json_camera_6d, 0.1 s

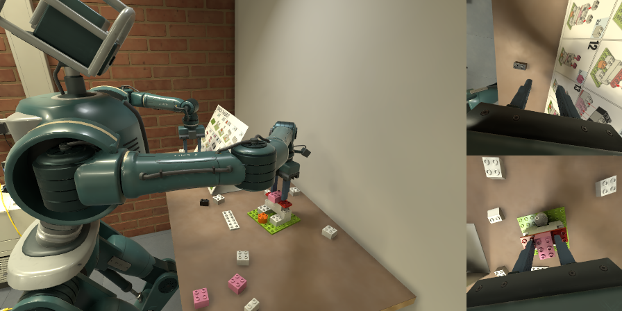R 151 123 825, -1 92 38, 55 33 -77, 40. L -184 -15 1140, -1 92 39, 97 -9 23, 48. Base. Camera 1287, 0 -92 -39
{"right": {"position": [0.151, 0.123, 0.825], "rotation": [0.834, -0.205, 0.513, 0.552, 0.325, -0.768], "gripper": 0.040}, "left": {"position": [-0.184, -0.015, 1.140], "rotation": [-0.251, -0.377, 0.892, 0.968, -0.092, 0.234], "gripper": 0.048}, "base": [0.000, 0.000, 0.000]}

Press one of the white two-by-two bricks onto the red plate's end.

{"right": {"position": [0.146, 0.105, 0.809], "rotation": [0.852, -0.193, 0.486, 0.523, 0.332, -0.785], "gripper": 0.040}, "left": {"position": [-0.184, -0.015, 1.140], "rotation": [-0.251, -0.377, 0.892, 0.968, -0.092, 0.234], "gripper": 0.048}, "base": [0.000, 0.000, 0.000]}
